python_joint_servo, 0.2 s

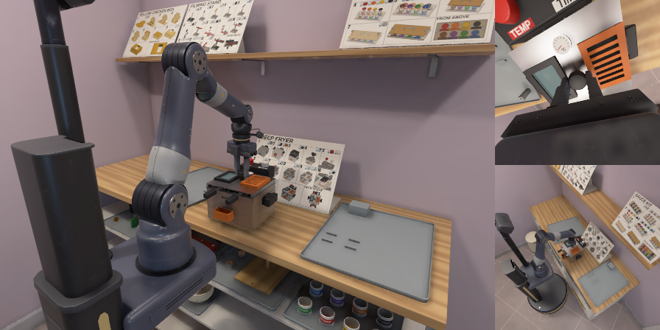R joints -6 25 90 0 65 10, 480 47 188, 0 0 -100, -7 -100 0, 32. Torso joints 505. Base. Camera -376 -580 563, 78 55 -31, 57 -82 0
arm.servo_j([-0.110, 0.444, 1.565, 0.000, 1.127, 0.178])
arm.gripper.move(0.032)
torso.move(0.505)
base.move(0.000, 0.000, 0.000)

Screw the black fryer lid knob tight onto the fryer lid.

arm.servo_j([-0.111, 0.446, 1.574, -0.003, 1.119, 0.677])
arm.gripper.move(0.000)
